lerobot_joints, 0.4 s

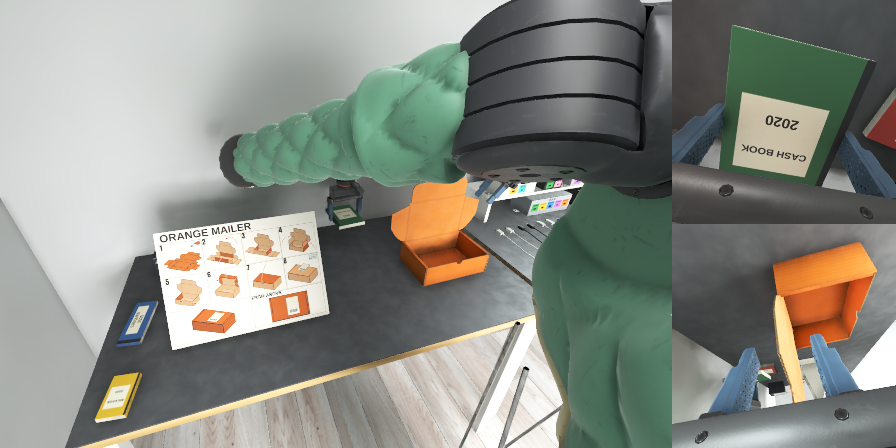R joints 63 27 -75 73 104 -74 -80, 856 -20 207, -27 56 -78, -90 -44 0, 50. L joints 59 52 -77 76 74 -73 54, 843 479 102, 0 0 -100, -48 87 0, 104. Torso joints 865. Base. Camera -222 378 700, 85 11 -51, 13 -99 1
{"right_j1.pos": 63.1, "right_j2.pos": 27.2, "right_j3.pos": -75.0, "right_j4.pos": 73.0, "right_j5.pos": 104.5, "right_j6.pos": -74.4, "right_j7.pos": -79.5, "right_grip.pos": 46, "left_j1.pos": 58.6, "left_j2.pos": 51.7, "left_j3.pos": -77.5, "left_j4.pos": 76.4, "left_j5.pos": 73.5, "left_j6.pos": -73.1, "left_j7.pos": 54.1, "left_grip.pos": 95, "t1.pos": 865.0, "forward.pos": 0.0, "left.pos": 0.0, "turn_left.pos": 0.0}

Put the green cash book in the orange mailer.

{"right_j1.pos": 63.1, "right_j2.pos": 27.1, "right_j3.pos": -75.0, "right_j4.pos": 72.8, "right_j5.pos": 104.5, "right_j6.pos": -74.4, "right_j7.pos": -79.6, "right_grip.pos": 46, "left_j1.pos": 59.7, "left_j2.pos": 52.3, "left_j3.pos": -77.7, "left_j4.pos": 77.5, "left_j5.pos": 74.2, "left_j6.pos": -74.2, "left_j7.pos": 54.5, "left_grip.pos": 86, "t1.pos": 864.7, "forward.pos": 0.0, "left.pos": 0.0, "turn_left.pos": 0.0}
